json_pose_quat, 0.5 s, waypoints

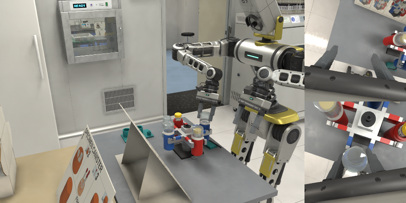R 367 -2 161, 32 17 -93, 48 -88 0, 50. L 363 262 232, 42 2 -91, 6 -100 1, 80. Base. Camera 1055 1025 722, -35 -86 -36, -92 39 -3
{"right": {"position": [0.367, -0.002, 0.161], "rotation": [0.045, -0.952, -0.245, -0.178], "gripper": 0.050}, "left": {"position": [0.363, 0.262, 0.232], "rotation": [0.003, -0.976, -0.029, -0.215], "gripper": 0.080}, "base": [0.000, 0.000, 0.000]}

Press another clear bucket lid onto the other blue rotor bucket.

{"right": {"position": [0.368, -0.002, 0.143], "rotation": [0.044, -0.952, -0.245, -0.180], "gripper": 0.039}, "left": {"position": [0.364, 0.263, 0.232]}}
